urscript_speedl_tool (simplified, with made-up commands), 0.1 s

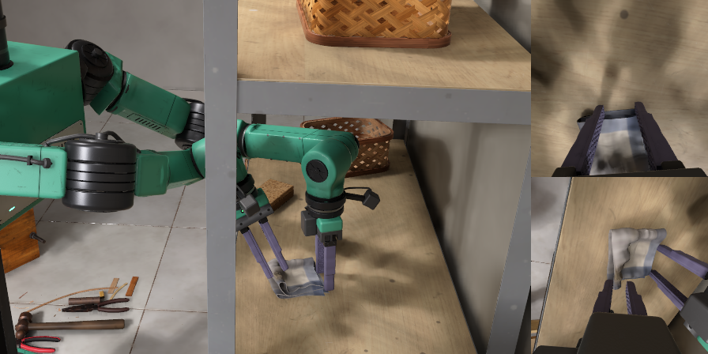R 34 675 1010, 44 89 -10, 88 -41 25, 18. L 127 715 1046, 6 100 2, 19 1 -98, 44. Camera 1312, 1 44 90, 100 -3 0

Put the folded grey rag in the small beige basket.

right: speedl(in_tool([0.003, 0.000, -0.039, 0.00, 0.00, 0.00]), a=5)
right: rq_move(197)
left: speedl(in_tool([0.000, 0.000, 0.000, 0.00, 0.00, 0.00]), a=5)
left: rq_move(115)
